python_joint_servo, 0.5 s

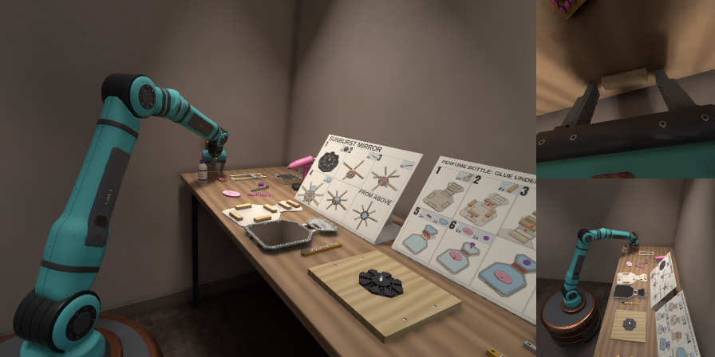R joints -34 24 89 26 46 -53, 764 557 19, 15 48 -87, -95 30 0, 80. Base. Camera 68 -783 408, 60 76 -27, 79 -61 6
arm.servo_j([-0.592, 0.413, 1.552, 0.450, 0.801, -0.929])
arm.gripper.move(0.080)
base.move(0.000, 0.000, 0.000)

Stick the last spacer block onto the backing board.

arm.servo_j([-0.592, 0.416, 1.550, 0.450, 0.800, -0.928])
arm.gripper.move(0.044)
